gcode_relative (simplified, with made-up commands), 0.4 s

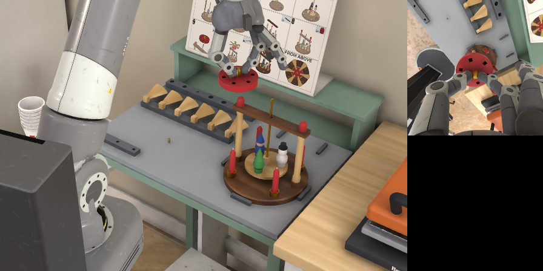R 629 -117 309, 2 -8 -100, 67 -74 7, 10, tips 0 -18 175, 30 95 176, 0 15 177, -30 97 175. Camera -658 -502 1095, 76 28 -59, 35 -94 2

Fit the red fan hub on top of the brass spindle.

G91 G1 X-15.0 Y-68.4 Z13.8 A0.2 B0.2 C11.2 S0.0
